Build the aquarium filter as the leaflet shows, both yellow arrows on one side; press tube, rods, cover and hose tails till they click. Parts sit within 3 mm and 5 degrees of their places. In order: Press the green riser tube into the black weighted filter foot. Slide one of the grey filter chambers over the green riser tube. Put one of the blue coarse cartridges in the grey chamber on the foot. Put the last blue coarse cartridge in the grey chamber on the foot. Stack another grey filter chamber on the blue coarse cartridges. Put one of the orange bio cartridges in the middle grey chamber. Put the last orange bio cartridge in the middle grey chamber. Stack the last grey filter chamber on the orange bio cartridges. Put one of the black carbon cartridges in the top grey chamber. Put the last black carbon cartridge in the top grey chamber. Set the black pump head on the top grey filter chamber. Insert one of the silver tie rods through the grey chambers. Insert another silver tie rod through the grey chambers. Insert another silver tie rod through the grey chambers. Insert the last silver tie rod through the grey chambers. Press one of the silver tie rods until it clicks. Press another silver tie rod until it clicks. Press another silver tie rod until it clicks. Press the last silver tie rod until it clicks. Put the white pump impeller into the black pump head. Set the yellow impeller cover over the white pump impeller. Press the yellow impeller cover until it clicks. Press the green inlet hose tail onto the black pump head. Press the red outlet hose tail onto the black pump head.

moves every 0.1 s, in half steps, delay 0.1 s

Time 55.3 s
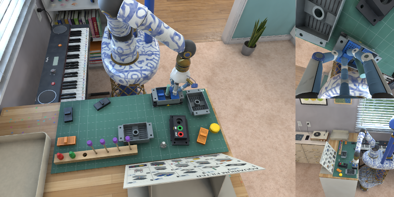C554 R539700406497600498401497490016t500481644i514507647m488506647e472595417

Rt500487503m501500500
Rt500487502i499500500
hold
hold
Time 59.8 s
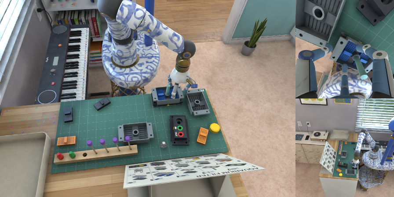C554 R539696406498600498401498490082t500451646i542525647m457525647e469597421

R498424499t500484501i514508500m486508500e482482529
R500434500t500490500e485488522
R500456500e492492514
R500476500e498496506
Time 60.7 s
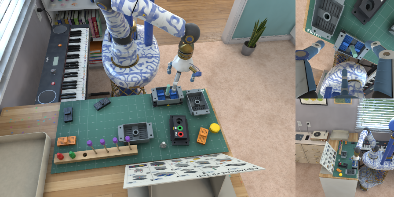C554 R539682406497600498401497490114t500435647i556532647m444532647e466594427

R501480496495494496500
R502466494493490492500e487486526
R503456492492486491500e486482537
R505446491489482491500e487480546
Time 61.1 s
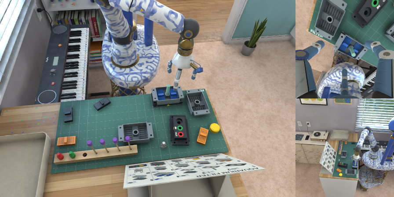C554 R540675404502600493401501483114t500435647i556532647m444532647e463591432

R506438489485476493500e488476554
R508434493482472494500e493474563
R511434499480468497500e500474571
R516440502479464501500e510476574
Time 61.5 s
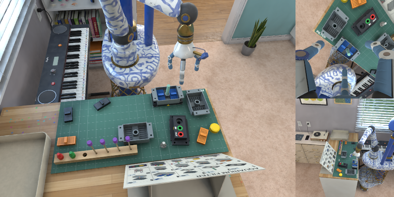C554 R542661402510598481407502463114t500435647i556532647m444532647e462586446

R522448505478460505500e524480575
R526462506478458511500e540482572
R532480508482456516500e552488564
R538500507484454520500e563492553
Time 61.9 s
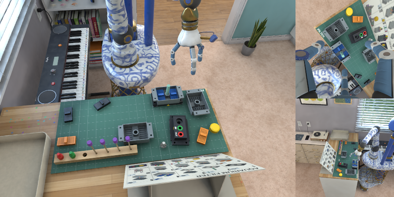C554 R547652403511595469424488436114t500435647i556533647m444532647e470582461

R542520502489452524500
R542538498494452526500e579504522
R541556497502452527500e580512505
R535572492509454525500e577516487
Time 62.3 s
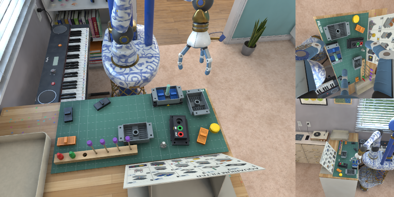C554 R556660403503595468455472415114t500435647i556532647m444532647e487583466

R532580489514456521500e571520472
R527584488516458518500e564522461
R520584491520460513500e553524453
R515580491521466509500e541524448
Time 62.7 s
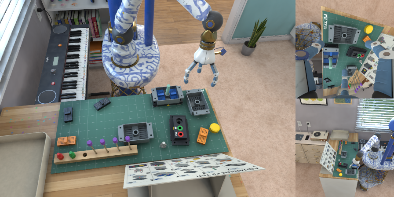C554 R562679401498598480488480403114t500435647i556532647m444532647e502588458

R511572493522470505500e531524448
R509562495522474502500e524522450
R508552496518478499500e515518456
R504540498515484497500e507516462
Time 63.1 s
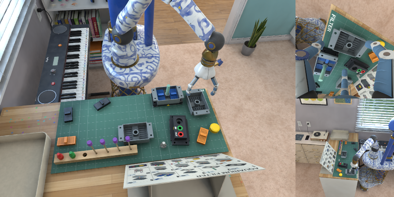C554 R564693400498600494509495401114t500435647i556532647m444532647e508593447

R501528498511488496500e504512472
R501518498507492498500e501508483
R502508501e500504490
R500502500e500500497
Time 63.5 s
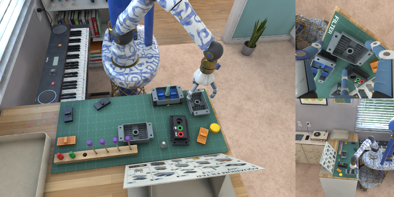C554 R565698400500600500515500401114t500435647i556532647m444532647e508595443

hold
hold
hold
R496520502501502498500
R492540504
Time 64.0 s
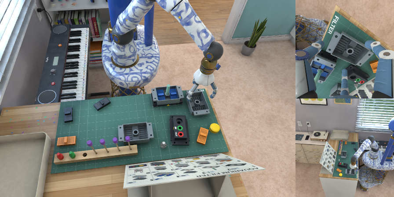C554 R564699400500600500514500401114t500435647i556532647m444532647e508595443

R495542503
R499532502
R500526500
R498518499
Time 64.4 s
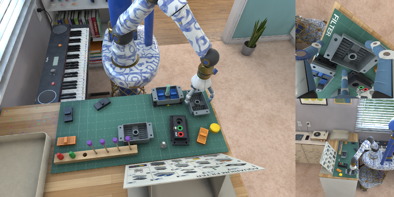C554 R564707401500600501514500401114t500435647i556532647m444532647e511597441

R500510500
hold
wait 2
Rt500508500i496497500m503498500
hold
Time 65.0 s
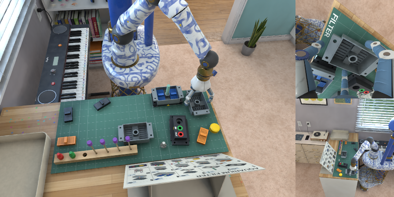C554 R564708401500600500514500401113t500436647i556532647m444532647e511597440

Ri496497500m504498500
Rt500501500i496498500m504498500
Rt500499500i496498500
Rt500500501i496498500m504498500
Rt500502500i499500500m504498500
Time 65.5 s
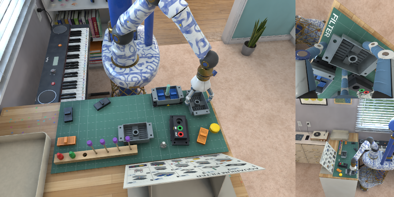C554 R564708401500600500514500401100t500442647i550528647m449529647e511597440

Rt500503500m499500500
Rt500503500m499501500
Rt500501500i494497500m505497500
Rt500507500i486492500m514492500
Rt500514499i479487498m521488498
R497484500500502500500t500516498i478488497m522489497
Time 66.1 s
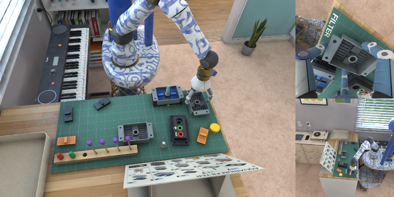C554 R564708401500600500514500401095t500445647i548526647m451527647e511597440

R497458500500504500500
R494434501500520500500t500514499m521490498
R486418502500548500500
R475416503500572500500i478490497
